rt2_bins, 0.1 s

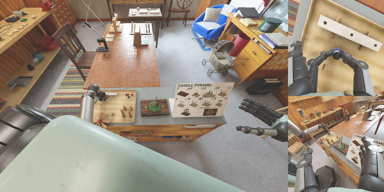R 426 -282 445, 25 93 -27, 94 -30 -14, 126, tips 0 -75 145, 23 74 147, 0 74 147, -23 74 147. L 452 559 35, 22 18 -96, 65 -76 1, 13, tips 0 17 144, 23 -90 139, 0 -14 146, -23 -90 139. Base. Head 22 56. Camera 119 26 835, 52 21 -83, 38 -93 0

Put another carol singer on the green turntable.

0 128 128 128 128 128 128 0 128 128 128 128 128 128 128 128 128 128 128 128 129 124 135 128 128 125 255 128 128 128 128 129 129 128 128 128 128 129 129 128 128 128 128 128
